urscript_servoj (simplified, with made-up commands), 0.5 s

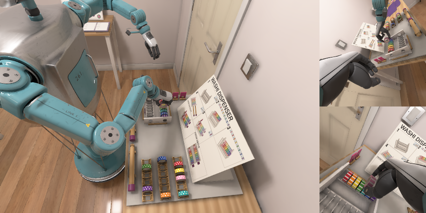R joints 65 19 -82 98 28 -73 77, 501 6 105, -2 14 -99, 99 11 0, 21, tips 15 22 124, 15 72 125, 6 44 63. L joints 67 84 -70 125 81 -42 -9, 430 293 215, 17 3 -99, -66 75 -9, 16, tips 16 -31 124, 24 -62 125, 6 -62 125. Torso joints 347. Base. Camera 470 -543 760, 1 63 -78, 100 2 4
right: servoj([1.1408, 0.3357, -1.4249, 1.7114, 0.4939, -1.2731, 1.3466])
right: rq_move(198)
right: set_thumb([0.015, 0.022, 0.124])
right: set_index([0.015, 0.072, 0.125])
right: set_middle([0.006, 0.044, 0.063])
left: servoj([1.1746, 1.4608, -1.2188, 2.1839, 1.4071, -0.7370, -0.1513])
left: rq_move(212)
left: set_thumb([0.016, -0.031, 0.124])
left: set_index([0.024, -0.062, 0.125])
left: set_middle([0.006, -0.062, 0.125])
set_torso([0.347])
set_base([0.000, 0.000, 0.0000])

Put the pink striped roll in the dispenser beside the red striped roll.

right: servoj([1.1416, 0.0669, -1.4534, 1.4750, 0.4472, -1.2880, 1.3863])
right: rq_move(239)
right: set_thumb([0.016, 0.033, 0.122])
right: set_index([0.017, 0.061, 0.123])
left: servoj([1.1755, 1.4611, -1.2180, 2.1849, 1.4078, -0.7373, -0.1507])
left: set_thumb([0.015, -0.031, 0.124])
left: set_index([0.024, -0.063, 0.125])
left: set_middle([0.006, -0.062, 0.126])
